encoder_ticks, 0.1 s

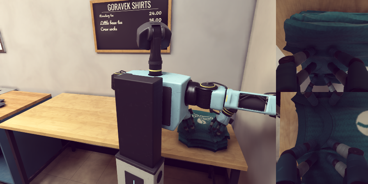R joints 92 88 -114 127 101 -64 18, 318 -255 88, -12 40 -91, 97 24 -2, 20, tips 18 -18 131, 19 18 131, -19 18 131, -19 -18 131. L joints 83 8 -105 116 -121 60 131, 291 -131 88, 12 -40 -91, 97 25 2, 24, tips 19 20 131, 19 -20 131, -19 -19 131, -19 20 131. Torso joints 708. Base. Camera -666 -364 668, 79 51 -34, 53 -85 -3
3099,3051,749,3492,3201,1319,2248,20,18,-18,131,19,18,131,-19,18,131,-19,-18,131,2990,2136,850,3371,668,2730,3542,24,19,20,131,19,-20,131,-19,-19,131,-19,20,131,708,0,0,2048

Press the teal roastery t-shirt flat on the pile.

3101,3053,753,3492,3206,1313,2247,20,18,-18,131,19,18,131,-19,20,132,-19,-19,131,2993,2137,854,3374,672,2732,3541,25,19,21,132,19,-21,131,-19,-20,131,-19,20,131,708,0,0,2048
